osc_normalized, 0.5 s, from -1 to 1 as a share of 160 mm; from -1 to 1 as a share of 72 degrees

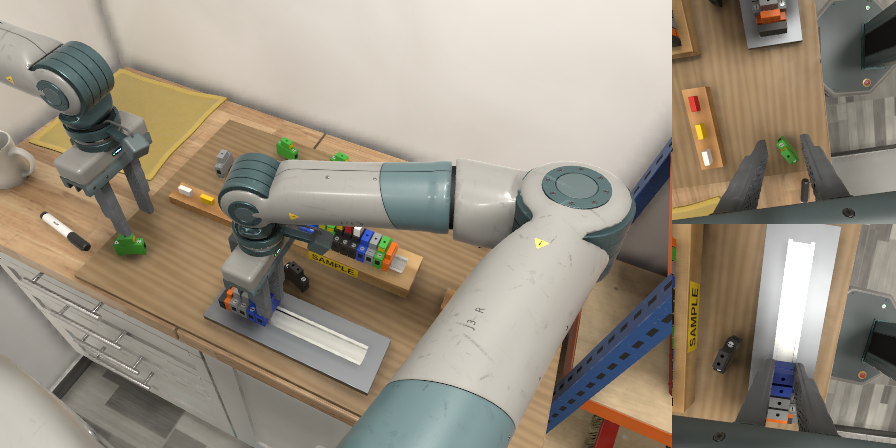R 423 6 74, 1 0 -100, -100 -7 -1, 25. L 412 261 140, 0 0 -100, -100 -7 0, 44. Base. Camera 120 -258 748, 57 29 -77, 49 -87 4

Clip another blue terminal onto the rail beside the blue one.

[0.023, -0.015, 0.158, 0.001, 0.001, 0.004, 0.23, 0.689, -0.103, -0.069, 0.002, -0.003, 0.306, 0.32, 0.000, 0.000, 0.000]
